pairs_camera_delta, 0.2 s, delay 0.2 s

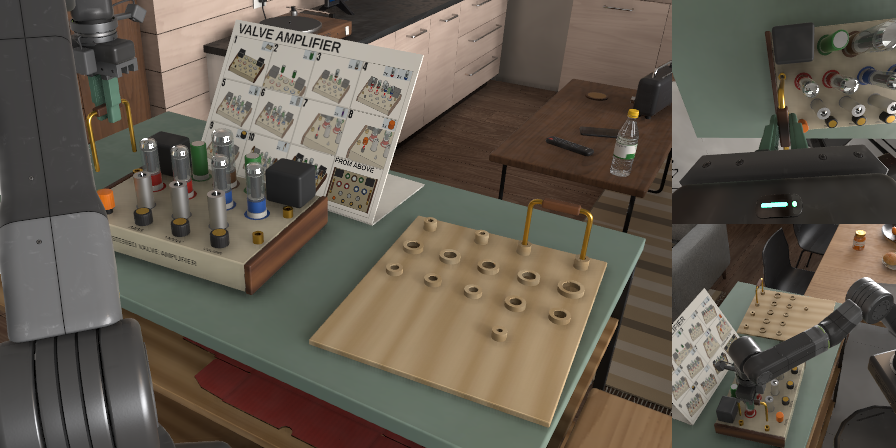R -371 -181 1156, -1 87 49, 89 23 -39, 13. Base. Camera 610, 1 -87 -49

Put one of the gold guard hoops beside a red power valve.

position x=+0 y=+5 z=+3 rotation rx=+0.1 ry=-0.1 rz=+0.0 grip=-13 | base forward=+0 left=+0 turn_left=+0.0
